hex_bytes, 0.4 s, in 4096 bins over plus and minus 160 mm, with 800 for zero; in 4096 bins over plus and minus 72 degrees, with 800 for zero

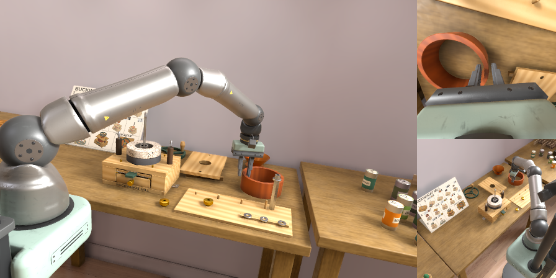R 179 436 1024, 0 100 0, -100 0 -6, 23. Base. Camera 499, 3 30 95, 99 -10 0

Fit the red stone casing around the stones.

800800800800800800FFF800800800
